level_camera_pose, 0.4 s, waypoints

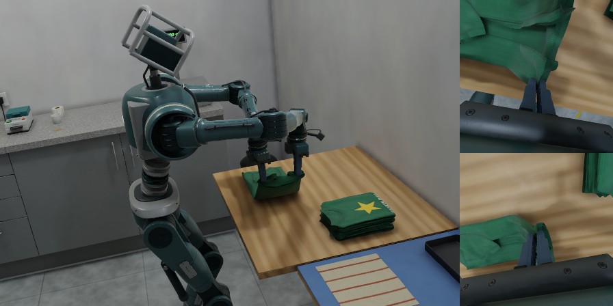R 160 837 1722, -5 100 -1, 22 0 -98, 5. L 30 837 1692, 5 100 2, 22 1 -98, 5. Base. Camera 970, -4 39 92, 99 11 0
R540709680495600499522500402005 L507709673505600502522501402005 B500500500

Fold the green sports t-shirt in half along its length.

R540709681495600499522500402006 L507709673505600502522501402000 B500522500
